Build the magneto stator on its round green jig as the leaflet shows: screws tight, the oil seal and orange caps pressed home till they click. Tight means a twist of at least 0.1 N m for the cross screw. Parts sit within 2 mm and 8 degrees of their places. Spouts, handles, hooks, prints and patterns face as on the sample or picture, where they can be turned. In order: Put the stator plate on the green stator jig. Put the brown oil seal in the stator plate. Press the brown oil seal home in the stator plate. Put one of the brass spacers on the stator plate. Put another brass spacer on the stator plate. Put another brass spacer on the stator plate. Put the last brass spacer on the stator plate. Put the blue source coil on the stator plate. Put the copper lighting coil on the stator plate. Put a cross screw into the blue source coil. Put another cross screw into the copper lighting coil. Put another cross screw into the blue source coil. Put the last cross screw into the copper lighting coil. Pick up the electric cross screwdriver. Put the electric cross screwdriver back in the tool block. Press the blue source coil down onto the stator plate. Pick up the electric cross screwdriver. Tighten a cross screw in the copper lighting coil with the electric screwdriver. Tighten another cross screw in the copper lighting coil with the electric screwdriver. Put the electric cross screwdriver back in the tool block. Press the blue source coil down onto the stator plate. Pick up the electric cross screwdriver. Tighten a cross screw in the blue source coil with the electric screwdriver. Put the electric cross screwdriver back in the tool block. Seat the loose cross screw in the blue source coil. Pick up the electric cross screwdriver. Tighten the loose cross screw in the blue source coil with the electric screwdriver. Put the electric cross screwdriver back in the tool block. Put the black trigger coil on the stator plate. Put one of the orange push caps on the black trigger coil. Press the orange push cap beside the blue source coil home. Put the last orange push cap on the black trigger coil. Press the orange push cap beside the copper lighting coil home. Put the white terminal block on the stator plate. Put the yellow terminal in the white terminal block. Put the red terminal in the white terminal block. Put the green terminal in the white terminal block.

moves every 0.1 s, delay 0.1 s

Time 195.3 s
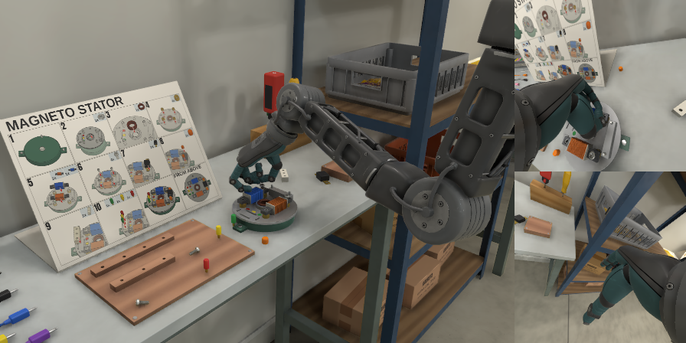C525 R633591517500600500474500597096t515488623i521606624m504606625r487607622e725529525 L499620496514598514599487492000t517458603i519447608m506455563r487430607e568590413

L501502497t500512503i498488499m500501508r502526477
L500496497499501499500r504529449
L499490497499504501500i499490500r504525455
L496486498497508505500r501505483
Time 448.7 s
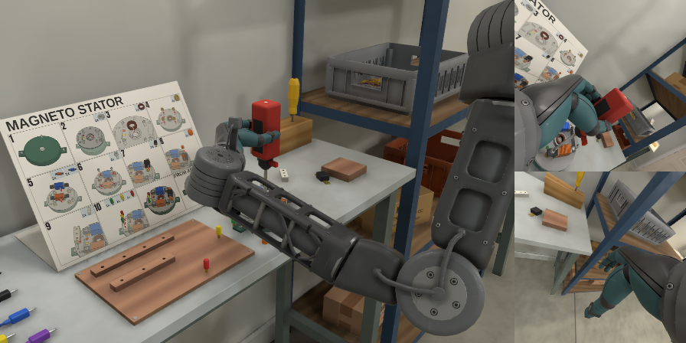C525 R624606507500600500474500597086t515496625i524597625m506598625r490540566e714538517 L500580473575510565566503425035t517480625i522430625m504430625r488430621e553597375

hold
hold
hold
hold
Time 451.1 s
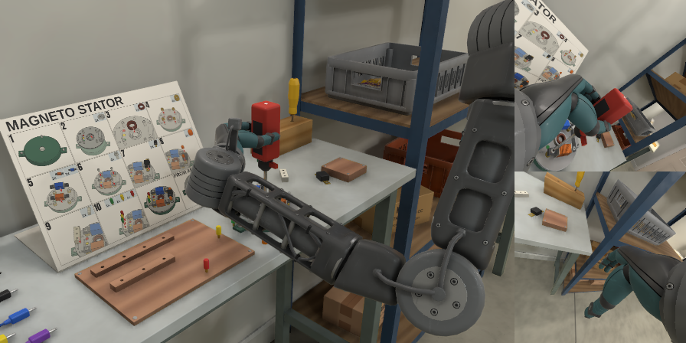C525 R624606507500600500474500597086t515496625i524597625m506598625r490540566e714538517 L499580473575510565566503425035t516480624i520430625m504430625r487430621e554597375

hold
hold
hold
hold
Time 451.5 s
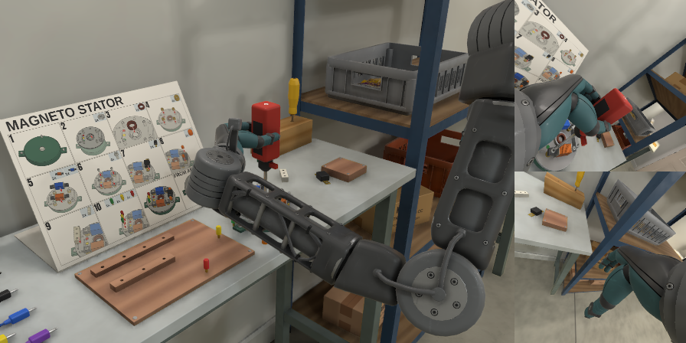C525 R624606507500600500474500597086t515496625i524597625m506598625r490540566e714538517 L499581473575510565566503425035t516480624i520430625m504430625r487430621e554597375

hold
Lt498455481
L501504500
hold
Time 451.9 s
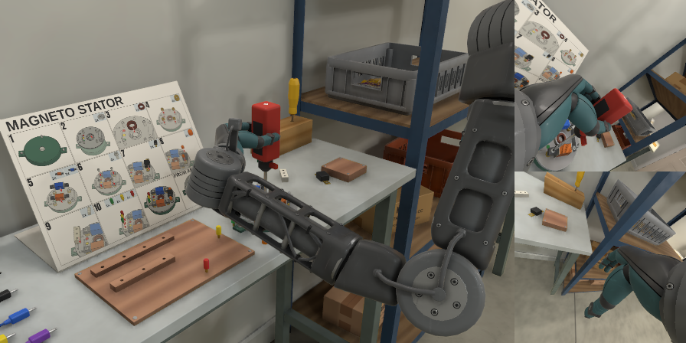C525 R624606507500600500474500597086t515496625i524597625m506598625r490540566e714538517 L500581473575510565566503425035t515480624i520430625m504430625r487430621e554597375

hold
hold
hold
L500504499
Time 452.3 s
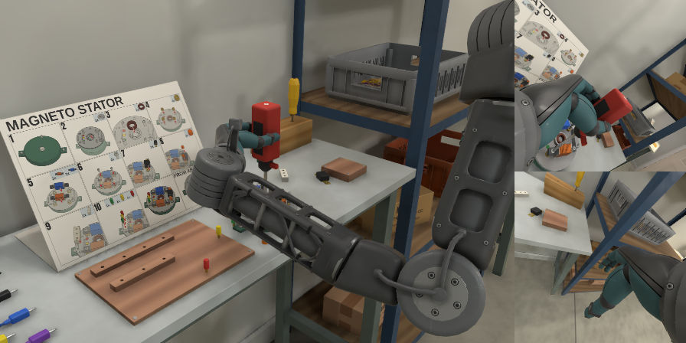C525 R624606507500600500474500597086t515496625i524597625m506598625r490540566e714538517 L500581473575510566566503425035t516481625i520430625m504430625r487430621e554597375

Li500525491m501512496r501504500
hold
L501505499
hold
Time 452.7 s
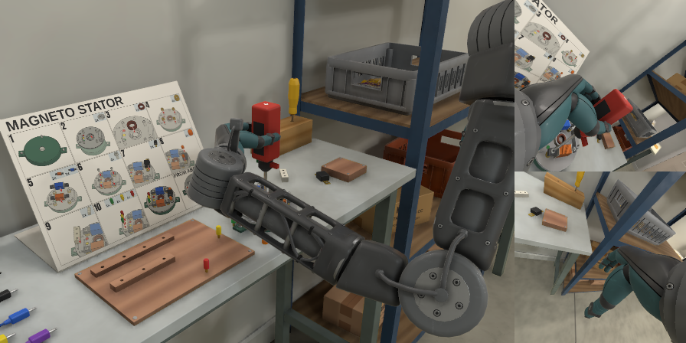C525 R624606507500600500474500597086t515496625i524597625m506598625r490540566e714538517 L499581473574510567567503426036t516482625i520431624m504431624r488431621e554597374

hold
hold
hold
Lt497453480i501524492m500511498r500504499
hold
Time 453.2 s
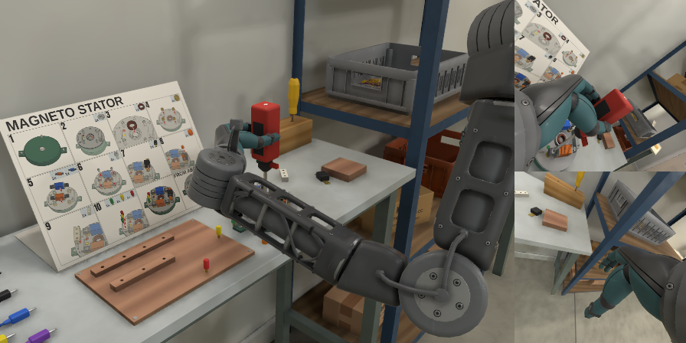C525 R624606507500600500474500597086t515496625i524597625m506598625r490540566e714538517 L499581473574510567567503426036t516482625i520431624m504431624r488431621e554597374

hold
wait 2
L502503499500498500500
L503501498500494500500
L503500498500493500500
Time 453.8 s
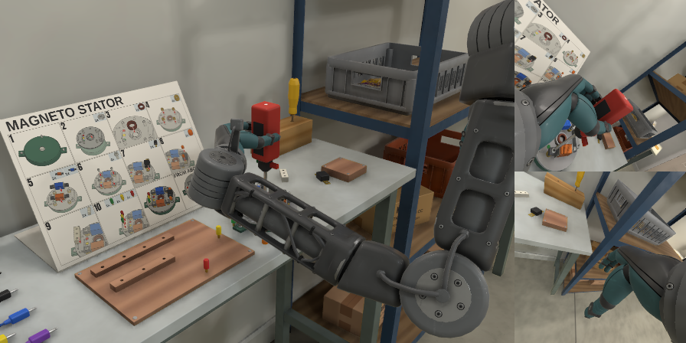C525 R624606507500600500474500597086t515496625i524597625m506598625r490540566e714538517 L499581473571510570570502428036t516481625i522431625m504431625r488431621e557598373

L502500499500493500500
L501499500500495500500
L500498500
L499497500
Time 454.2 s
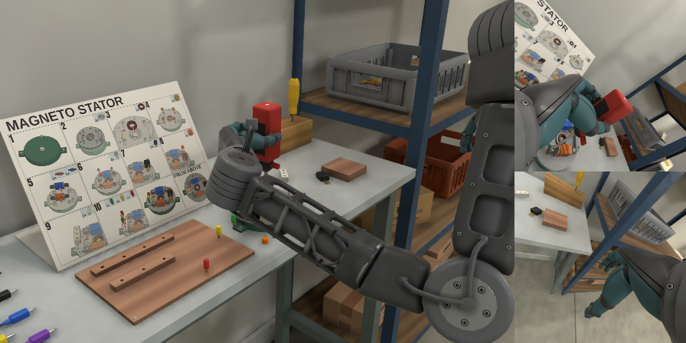C525 R624606507500600500474500597086t515496625i524597625m506598625r490540566e714538517 L500581472565510575576501435036t514481625i522431625m504430626r488430622e561598372

L499496500501500501500t500453480m501513495
hold
hold
L500499501t505454481i498523492
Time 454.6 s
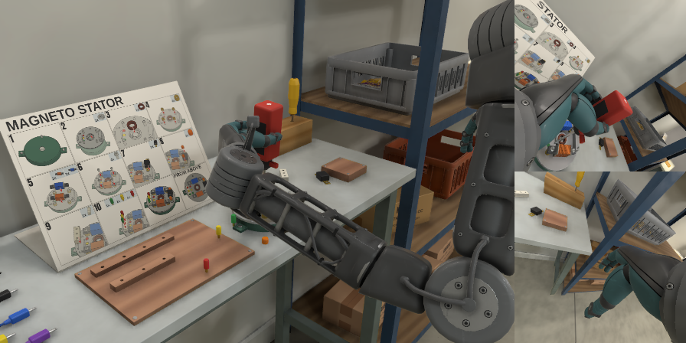C525 R624606507500600500474500597086t515496625i524597625m506598625r490540566e714538517 L500580472565510576576502435035t508480624i522431625m505428626r488426622e561598372

Lt508455482
hold
Lt510455482
L500497500
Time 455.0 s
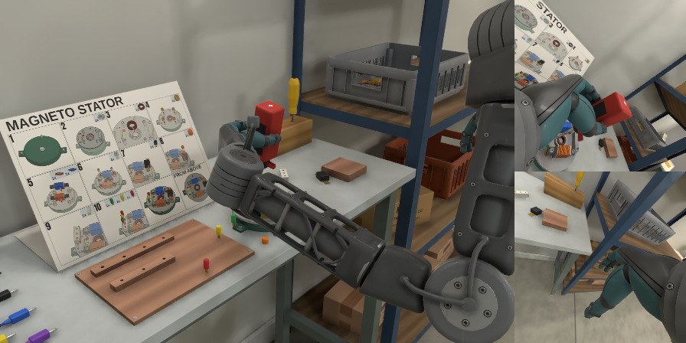C525 R624606507500600500474500597086t515496625i524597625m506598625r490540566e714538517 L500580472565510576576502435035t508480624i520431625m505428626r488426622e561598372

L500488500t510454481
L499476500
L499468504
L500466511
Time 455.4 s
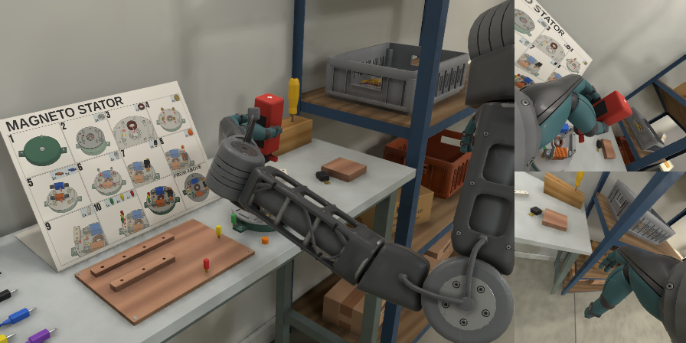C525 R624606507500600500474500597086t515496625i524597625m506598625r490540566e714538517 L500573472565510576576502435036t511480624i520431625m505429625r488427622e558597371

L501471525t509454481i500524491e476493504
L502478539499500499500e471494511
L503488548e471496519
L503496553499501499500
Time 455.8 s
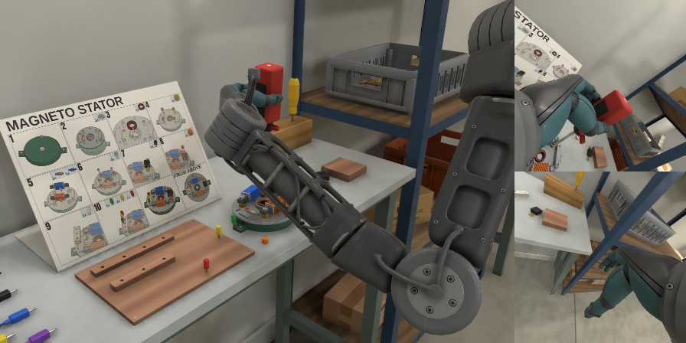C525 R624606507500600500474500597086t515496625i524597625m506598625r490540566e714538517 L501562485565510575576501434036t514480625i521430625m505429625r488429622e546594376

L504500555
L503500555499500499500
L503500555499500499500
L503501555499500499500
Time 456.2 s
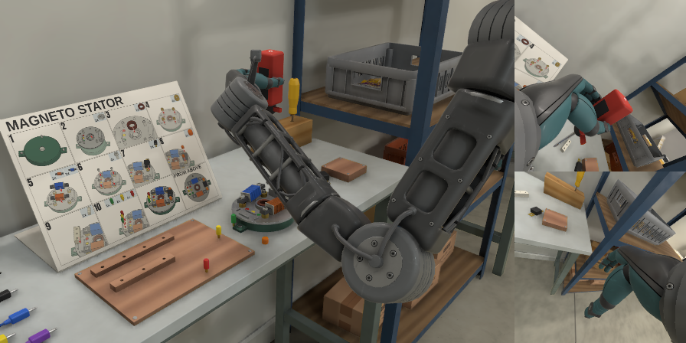C525 R624606507500600500474500597086t515496625i524597625m506598625r490540566e714538517 L502562508566510574575499433036t514480625i521430625m505429625r488429622e536593389

L504501555499500499500
L504500556499501499500
L503500556
L503500556498500500500
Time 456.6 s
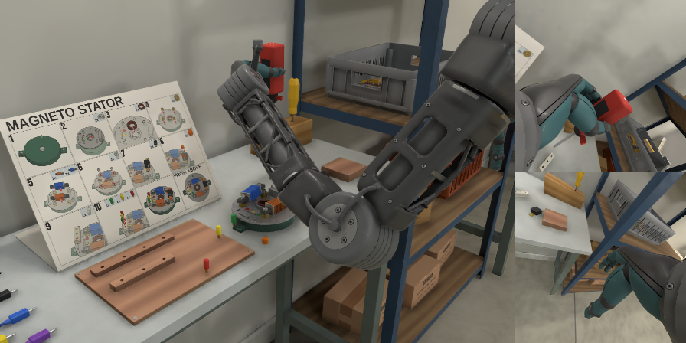C525 R624606507500600500474500597086t515496625i524597625m506598625r490540566e714538517 L504562531568510573573497432036t514480625i521430625m505429625r488429622e529590408

L504500555498500499500
L504499556
L504500556499500499500
L504500556t507454480i499525491r500507498
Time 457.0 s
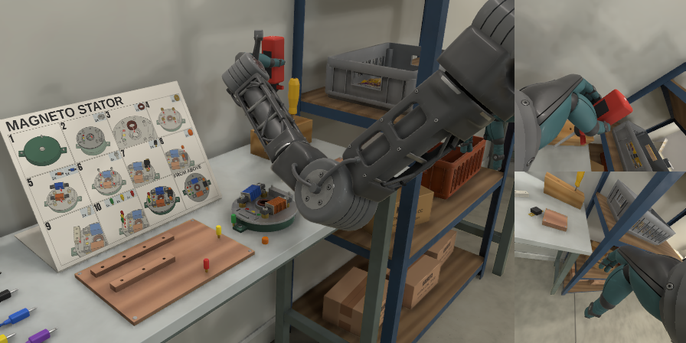C525 R624606507500600500474500597086t515496625i524597625m506598625r490540566e714538517 L505562555568510572573494432036t514480625i521430625m505429625r488429622e528585428

L504503553499501500500
L504507548499501500500
L503515532
L502520516
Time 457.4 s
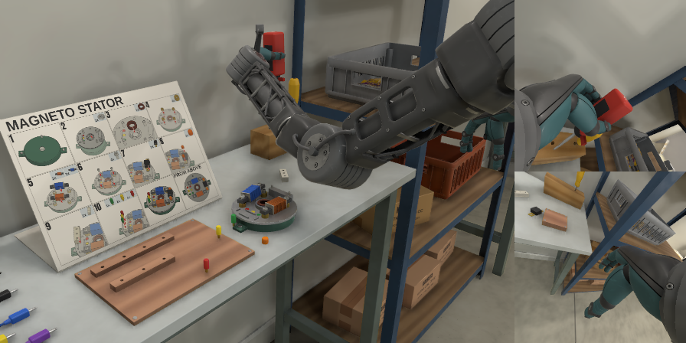C525 R624606507500600500474500597086t515496625i524597625m506598625r490540566e714538517 L507564576569511571572493431035t516480624i521430625m505430625r487430621e532579446

L501516504
hold
L499499501
hold
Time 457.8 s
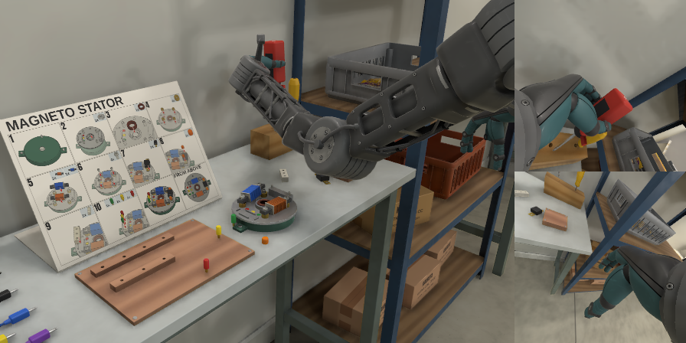C525 R624606507500600500474500597086t515496625i524597625m506598625r490540566e714538517 L507570578569511572572493431035t516480624i521430625m505430625r487430621e533579447

hold
hold
hold
hold
L500503500504501503500t504454481
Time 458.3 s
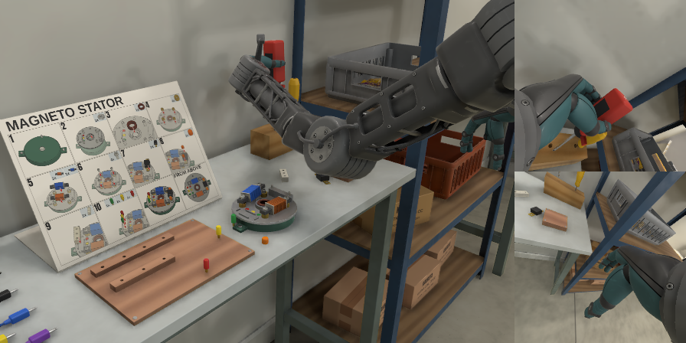C525 R624606507500600500474500597086t515496625i524597625m506598625r490540566e714538517 L507570578569511572572493431035t516480624i521430625m505430625r487430621e533579447

L500506499508501506500
L500506499507500505500
hold
L499499501
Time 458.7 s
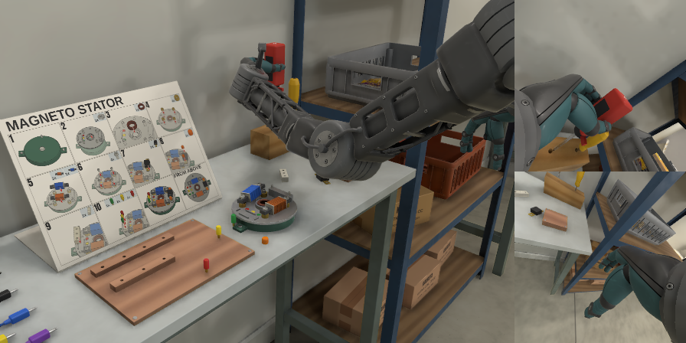C525 R625606507500600500474500597086t515496625i524597625m506598625r490540566e714538517 L507572577569509572572503431035t516480624i521430625m505430625r487430621e536581448

hold
hold
Lt503454481
hold
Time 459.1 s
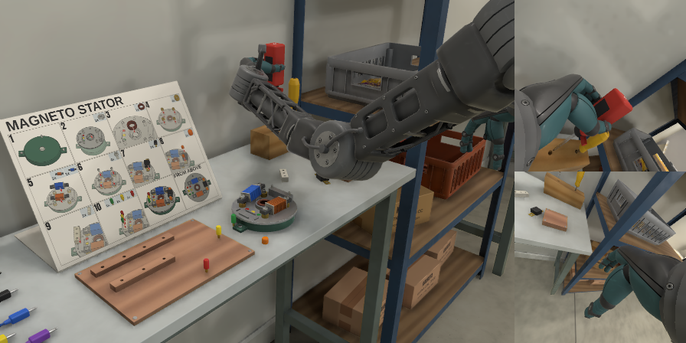C525 R624606507500600500474500597086t515496625i524597625m506598625r490540566e714538517 L507572577569509572572503431035t516480624i521430625m505430625r487430621e536581448

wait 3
L500499500
hold
L500499500
hold
L500499501
hold
L500502501499501500500
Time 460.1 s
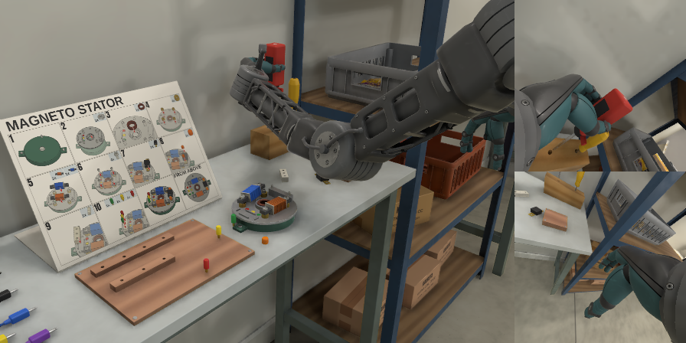C525 R624606507500600500474500597086t515496625i524597625m506598625r490540566e714538517 L507571578569509572572503431035t516480624i521430625m505430625r487430621e536581448

L499505501499502499500
L499508500499501499500
L500510500
L500512500
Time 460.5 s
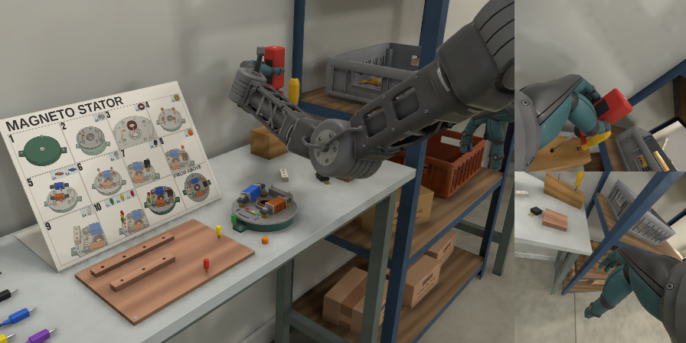C525 R624606507500600500474500597086t515496625i524597625m506598625r490540566e714538517 L507575578570510571571501430035t516480624i521430625m505430625r487430621e536580449

L500512500
L500507500
hold
hold
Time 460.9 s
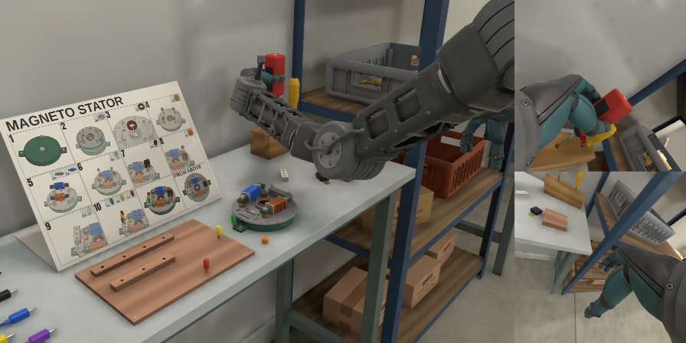C525 R624606507500600500474500597086t515496625i524597625m506598625r490540566e714538517 L507578577570509571571501430035t515480624i521430625m505429625r487430621e537581449

L499499501
hold
hold
L500507500
L500515500t503454481r501506499
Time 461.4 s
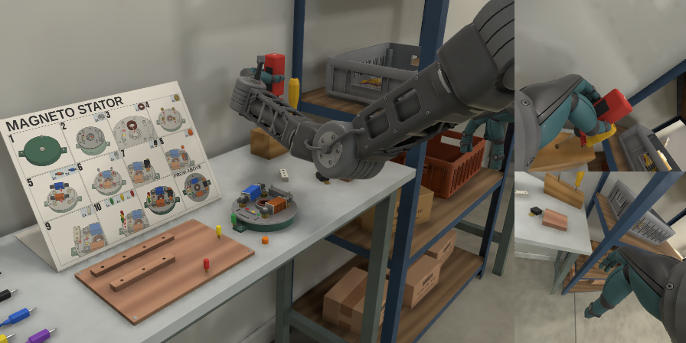C525 R624606507500600500474500597086t515496625i524597625m506598625r490540566e714538517 L507579578570510571571501430035t515480624i521430625m505429625r487430621e537581449

L500520500
L500519500
L500516501
L500513501
